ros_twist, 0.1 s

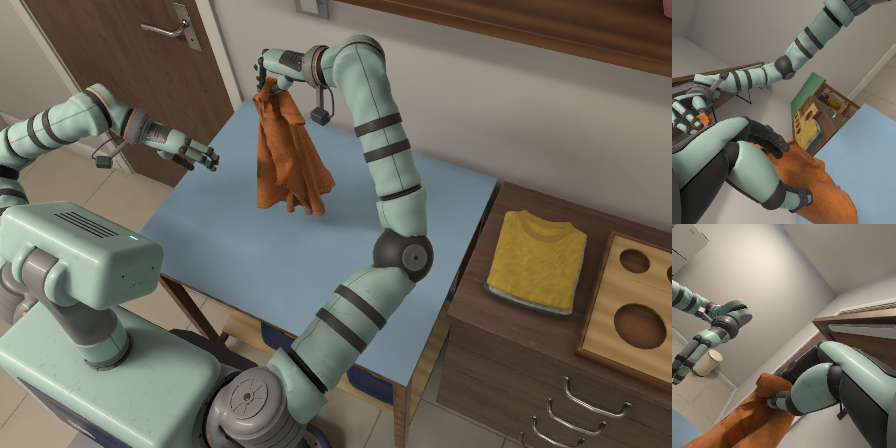R 527 5 492, 0 57 -82, 1 82 57, 0, tips 12 30 105, 18 42 105, 3 44 107. L 418 118 351, 23 -34 -91, -12 92 -37, 48, tips 13 -9 105, 17 -70 105, 4 -70 105. Base. Camera -14 -481 1125, 45 32 -83, 46 -88 -10

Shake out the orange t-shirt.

right_twist: {linear: {x: 0.009, y: 0.020, z: -0.006}, angular: {x: 0.00, y: 0.00, z: 0.00}}
right_gripper: {position: 0.000}
right_thumb: {thumb_x: 0.000, thumb_y: 0.000, thumb_z: 0.000}
right_index: {index_x: 0.000, index_y: 0.000, index_z: 0.000}
right_middle: {middle_x: 0.000, middle_y: 0.000, middle_z: 0.000}
left_twist: {linear: {x: 0.005, y: -0.011, z: -0.030}, angular: {x: 0.12, y: -0.45, z: -0.38}}
left_gripper: {position: 0.048}
left_thumb: {thumb_x: 0.000, thumb_y: 0.000, thumb_z: 0.000}
left_index: {index_x: 0.000, index_y: 0.000, index_z: 0.000}
left_middle: {middle_x: 0.000, middle_y: 0.000, middle_z: 0.000}
cmd_vel: {linear: {x: 0.000, y: 0.000}, angular: {z: 0.00}}
